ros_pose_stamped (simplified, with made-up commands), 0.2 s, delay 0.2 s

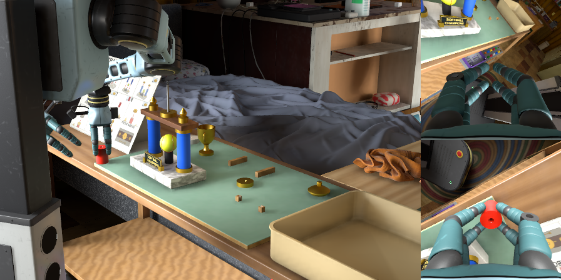R 447 74 54, 0 0 -100, 85 52 0, 15, tips 19 -16 131, 19 16 132, -19 17 131, -19 -15 131. L 250 54 127, -7 -87 -49, -85 -21 49, 5, tips 19 11 131, 19 -10 131, -19 -12 131, -19 11 131. Base. Camera -1089 -791 654, 90 31 -31, 32 -95 0
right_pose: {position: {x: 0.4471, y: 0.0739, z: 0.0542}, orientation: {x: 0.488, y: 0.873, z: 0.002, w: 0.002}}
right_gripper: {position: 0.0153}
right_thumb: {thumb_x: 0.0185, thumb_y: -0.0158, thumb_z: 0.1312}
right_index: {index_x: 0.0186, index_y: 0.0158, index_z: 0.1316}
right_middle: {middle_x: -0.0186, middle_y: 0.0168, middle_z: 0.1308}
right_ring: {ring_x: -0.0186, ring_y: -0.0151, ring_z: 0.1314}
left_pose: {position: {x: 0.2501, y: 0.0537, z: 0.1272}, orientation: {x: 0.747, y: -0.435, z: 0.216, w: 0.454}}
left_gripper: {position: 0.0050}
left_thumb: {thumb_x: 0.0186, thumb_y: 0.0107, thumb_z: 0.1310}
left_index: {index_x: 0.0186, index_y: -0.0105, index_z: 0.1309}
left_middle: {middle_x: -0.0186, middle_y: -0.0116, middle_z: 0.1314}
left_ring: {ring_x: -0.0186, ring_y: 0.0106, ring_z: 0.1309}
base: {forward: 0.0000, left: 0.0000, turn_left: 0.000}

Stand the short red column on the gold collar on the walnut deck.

right_pose: {position: {x: 0.4476, y: 0.0736, z: 0.0743}, orientation: {x: 0.488, y: 0.873, z: 0.002, w: 0.002}}
right_gripper: {position: 0.0000}
right_thumb: {thumb_x: 0.0185, thumb_y: 0.0022, thumb_z: 0.1232}
right_index: {index_x: 0.0186, index_y: -0.0062, index_z: 0.1205}
right_middle: {middle_x: -0.0186, middle_y: -0.0092, middle_z: 0.1188}
right_ring: {ring_x: -0.0186, ring_y: 0.0089, ring_z: 0.1194}
left_pose: {position: {x: 0.2501, y: 0.0537, z: 0.1272}, orientation: {x: 0.747, y: -0.435, z: 0.215, w: 0.454}}
left_gripper: {position: 0.0052}
left_thumb: {thumb_x: 0.0186, thumb_y: 0.0109, thumb_z: 0.1311}
left_index: {index_x: 0.0186, index_y: -0.0108, index_z: 0.1310}
left_middle: {middle_x: -0.0186, middle_y: -0.0113, middle_z: 0.1312}
left_ring: {ring_x: -0.0186, ring_y: 0.0109, ring_z: 0.1310}
base: {forward: 0.0002, left: 0.0002, turn_left: 0.000}
